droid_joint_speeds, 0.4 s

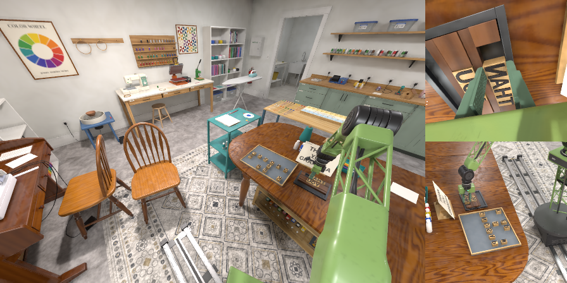R joints 12 61 85 0 34 -80, 964 -197 23, 0 0 -100, 93 -38 0, 35. Torso joints 702. Base. Camera 21 228 878, 75 31 -59, 38 -93 0

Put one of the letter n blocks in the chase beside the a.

[0.00, 0.00, 0.00, 0.00, 0.00, 0.00, 0.52, 0.000, 0.000, 0.000, 0.000]
